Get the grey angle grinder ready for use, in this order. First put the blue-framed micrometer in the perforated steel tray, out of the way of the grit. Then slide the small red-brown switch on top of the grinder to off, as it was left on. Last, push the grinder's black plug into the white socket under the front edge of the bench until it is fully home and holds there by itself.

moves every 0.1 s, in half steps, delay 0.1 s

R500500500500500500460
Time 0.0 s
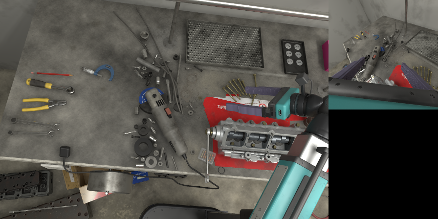C569 R577695332432565535568538563128e612656287

R496500504502500500460
R489498507506500503460
R476496516516498505500
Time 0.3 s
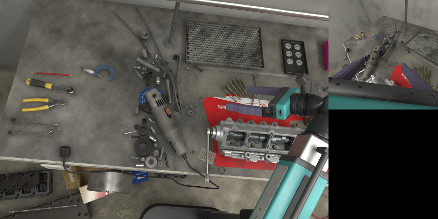C569 R577695332432564535568538563128e612657287

R462496525523496510460
R449496533531496513460
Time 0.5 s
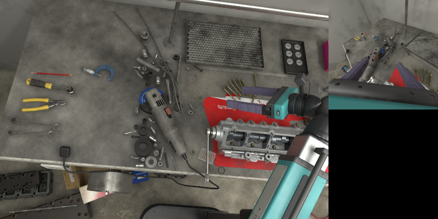C569 R575695334431562538567536565090e611658286

R442494539535498513463
R439492547535500515500
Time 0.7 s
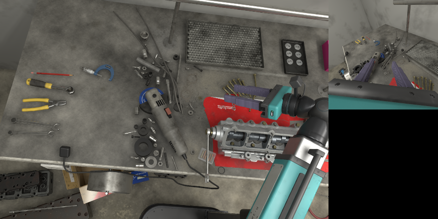C569 R569695337427554542564532570050e609662286

R435490554535502515500
R432492564535506517500
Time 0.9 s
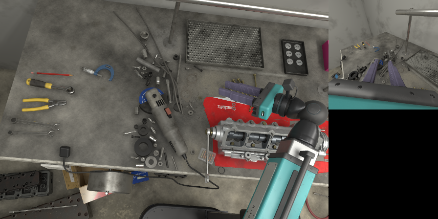C569 R562694343424542550562524574034e603670286

R427492572535508517500
R423494577535512517500
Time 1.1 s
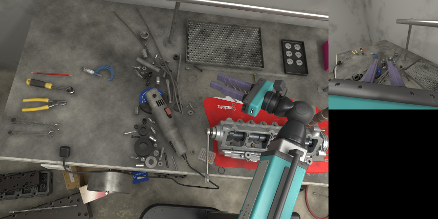C569 R556693348423534555562520575034e600673287

R418496579531514517500
R415502575527518516500
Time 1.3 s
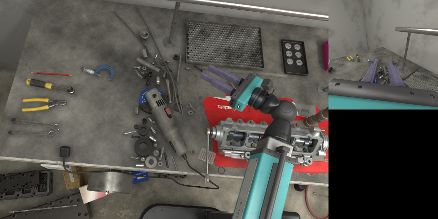C569 R548692356424522561564514575034e593679290

R413506572521522514500
R412516566515526511500
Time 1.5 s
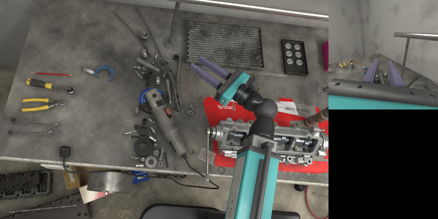C569 R537693366428509568569511572034e579688295

R410524560509528509500
R409534550504528504500
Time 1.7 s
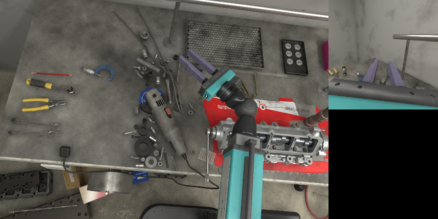C569 R528694373434503575575510565034e568693296

R410542542498528502500
R409550530492530499500
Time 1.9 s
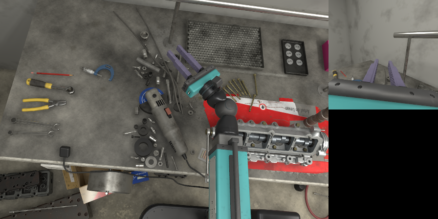C569 R521697377440501580580511560034e562695296

R410558520488530497500
R411564504486530495500
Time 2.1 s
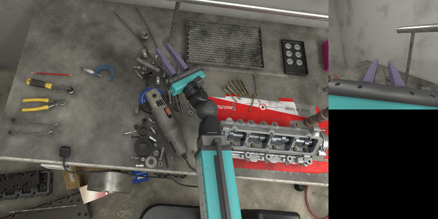C569 R509704381451504587587512548034e543699295

R415566490485532493500
R417566488485532491500
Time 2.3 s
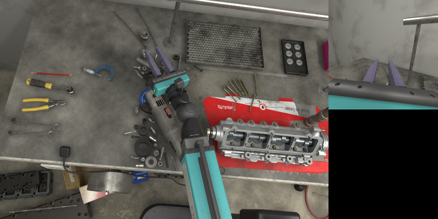C569 R502709382458508591591513541034e536700294

R416568494487530489500
R422572501483528488500
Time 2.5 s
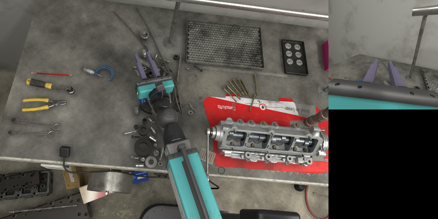C569 R493716380470514594595512529034e522702291

R430572502479524488500
R436572496473516485500
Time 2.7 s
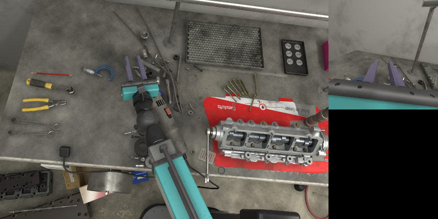C569 R483725381483522596598508516034e503706292

R443570491467508485500
R447564485465502487500
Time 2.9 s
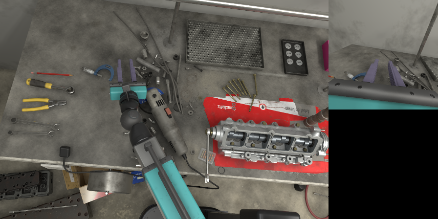C569 R476732380489532594599504510034e495705293

R451556481467496491500
R459546482470494493500
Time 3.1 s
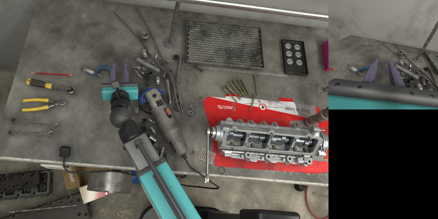C569 R472737379491541591600502509034e492705294

R471530487478494496500
R483518492488496497500
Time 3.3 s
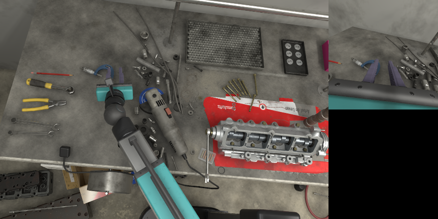C569 R467743377490553584599500512034e487703297

R494508497494498499500
hold
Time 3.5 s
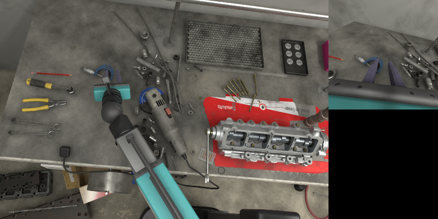C569 R466745376490556582599500513034e486703298

hold
hold
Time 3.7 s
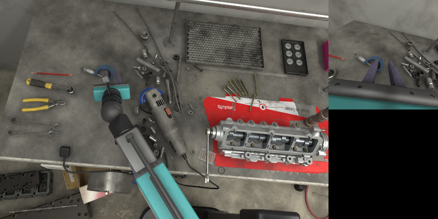C569 R466745376489556582599500513034e487702298

R497508508
R496518518
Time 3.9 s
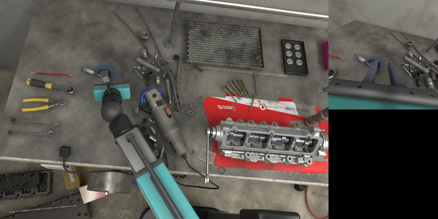C569 R466745377489556582599500513034e486703298

R493530530
R493538535
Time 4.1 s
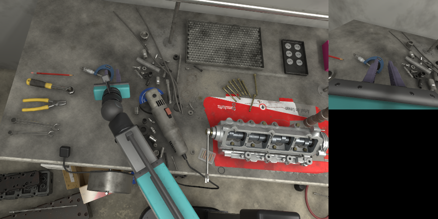C569 R465748379489556582599500513034e486705301

R493536530
R496532518
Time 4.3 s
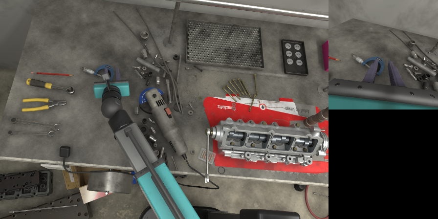C569 R465751382489556582599500513034e485707303

R499526510
R499522506
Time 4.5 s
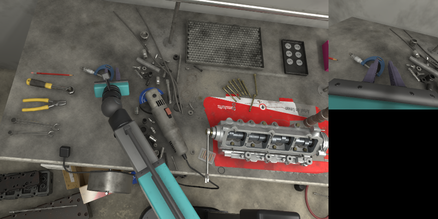C569 R464755384489556582599500513034e485712306

R500512504
hold
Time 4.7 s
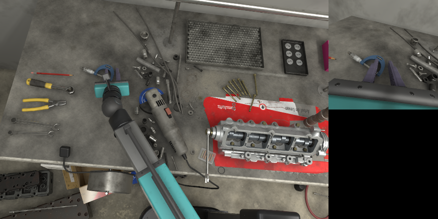C569 R464757384489556582599500513034e484712306

hold
R500500498500500500466
hold
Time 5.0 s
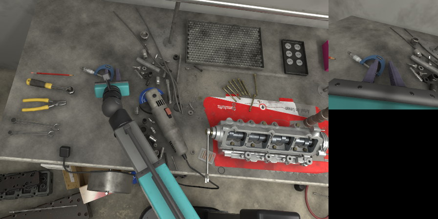C569 R464757385489556582599500513034e484713306

R500500500
hold
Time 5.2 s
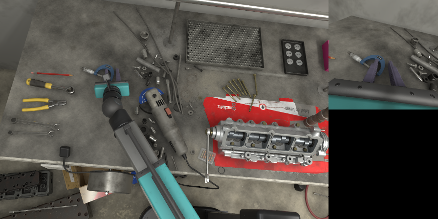C569 R464757384489556582599500513026e484713306

hold
hold
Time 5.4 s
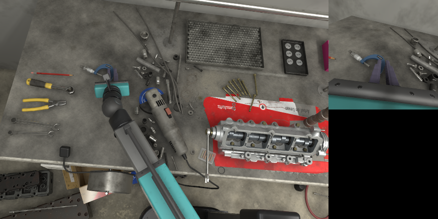C569 R464757384489556582599500513014e485713306

hold
hold
R504488500
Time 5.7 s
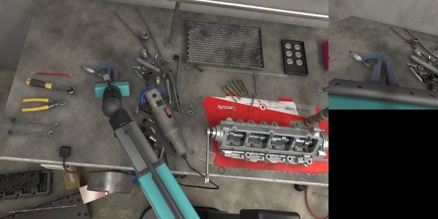C569 R464757385489556582599501513014e485713306

R508472501
R518444500
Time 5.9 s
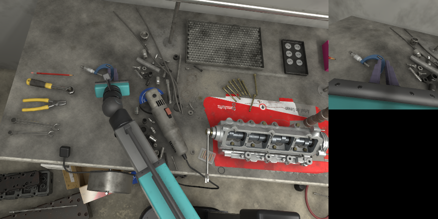C569 R465755385490557582599500513014e485711306

R532422501502502500500
R562424500502508500500
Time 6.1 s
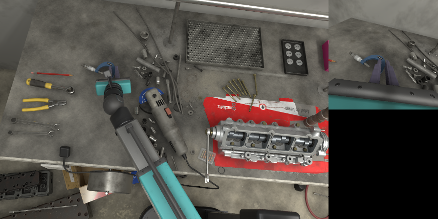C569 R467749385490557582599500513014e486708306

R588442500502516502500
R608466502502522502500
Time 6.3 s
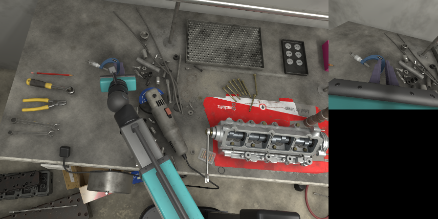C569 R477741385494556582600500507014e493699305

R616486503502524500500
R620494501502526500500
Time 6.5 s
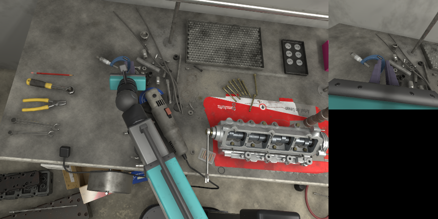C569 R489739385501556583600500499014e500698304

R618494501502526500500
R618494501502526500500
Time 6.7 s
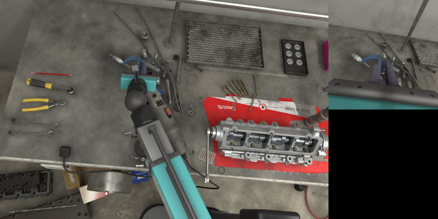C569 R499739385507556583600500492014e503698304

R618496501500526500500
R619496499500526500500
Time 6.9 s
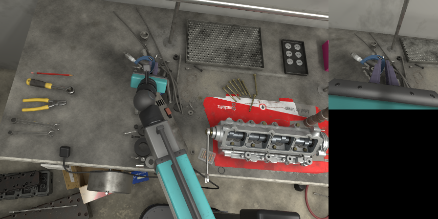C569 R515738385516556581598500480014e512697305

R618494501502526500500
R618494505502526500500
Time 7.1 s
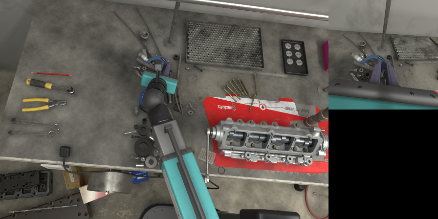C569 R527738385524556580596500471014e518697305

R618496509502526500500
R617498519502524498500
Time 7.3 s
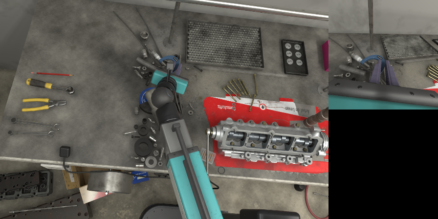C569 R540738386531555577593500462014e524697308

R612500528502524498500
R607504542502522500500
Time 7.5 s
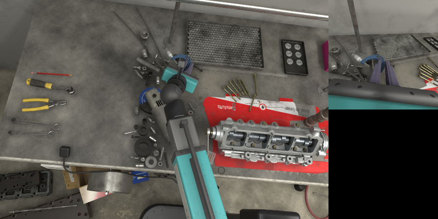C569 R549738388536555575590500457014e527697309

R597506555500522500500
R588508570500518500500
